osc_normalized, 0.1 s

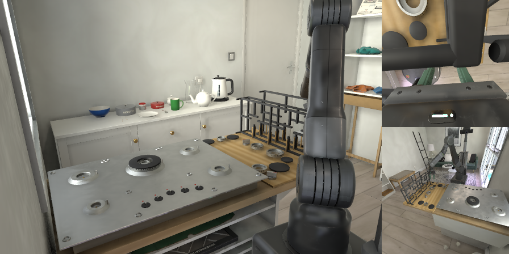R 386 -350 93, 8 1 -100, 10 -100 0, 52. Base. Camera -372 528 519, 88 -38 -30, -40 -91 -4

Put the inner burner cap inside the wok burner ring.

[0.000, -0.004, -0.006, 0.000, 0.000, 0.000, 0.05, 0.000, 0.000, 0.000]
